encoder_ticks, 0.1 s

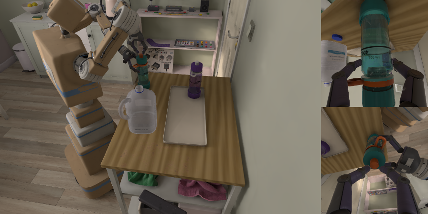R joints 147 23 -108 109 -68 34 63, 390 -148 260, 23 12 -97, -44 90 0, 22, tips 0 -18 146, 0 20 147. L joints 111 4 -114 108 -14 -20 27, 387 -146 145, 29 -79 -55, 94 34 1, 65, tips 0 46 146, 0 -36 146. Torso joints 393. Base. Camera -199 -1179 847, 43 62 -66, 81 -59 -3
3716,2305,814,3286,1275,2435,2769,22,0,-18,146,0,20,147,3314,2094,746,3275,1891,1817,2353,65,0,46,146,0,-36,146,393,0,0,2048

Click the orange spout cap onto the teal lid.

3714,2304,812,3286,1276,2433,2768,16,0,-15,146,0,15,147,3315,2095,746,3276,1892,1818,2353,50,0,8,136,0,14,124,393,0,0,2048
